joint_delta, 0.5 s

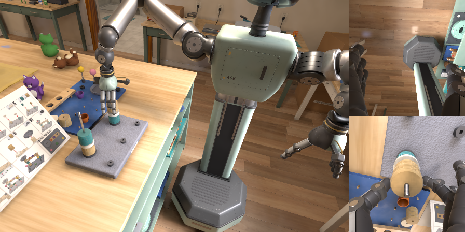R joints 30 123 -49 121 -63 18 82, 272 -569 998, 1 1 -100, 93 37 1, 47, tips 0 -34 145, 23 79 145, 0 31 146, -23 78 145. L joints 142 48 -127 128 -74 29 -107, 416 250 1089, 0 0 -100, 0 -100 0, 126, tips 0 76 145, 23 -74 147, 0 -74 147, -23 -74 147. Torso joints 743. Base. Camera 987 -59 1611, -75 -21 -63, -31 95 7

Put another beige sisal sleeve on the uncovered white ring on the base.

R499493489502510484498485t500511498i500500500m500485497r500500500 L500500500500500500500500 B500500500
